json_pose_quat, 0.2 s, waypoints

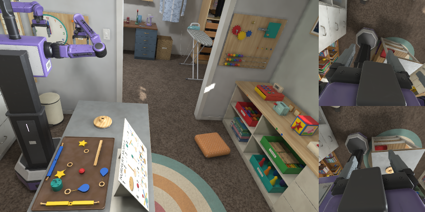R 310 -372 416, 0 0 -100, 0 -100 0, 94. L 423 -51 454, 0 0 -100, 0 -100 0, 94. Base. Camera -1417 -624 992, 80 -23 -56, -20 -97 12
{"right": {"position": [0.310, -0.372, 0.416], "rotation": [0.002, 1.000, -0.001, -0.001], "gripper": 0.094}, "left": {"position": [0.423, -0.051, 0.454], "rotation": [0.001, 1.000, 0.000, -0.002], "gripper": 0.094}, "base": [0.000, 0.000, 0.000]}

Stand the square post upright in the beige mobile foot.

{"right": {"position": [0.313, -0.373, 0.415], "rotation": [0.000, 1.000, 0.000, 0.000]}, "left": {"position": [0.427, -0.052, 0.452], "rotation": [0.000, 1.000, 0.000, 0.000]}, "base": [-0.050, 0.001, -0.019]}
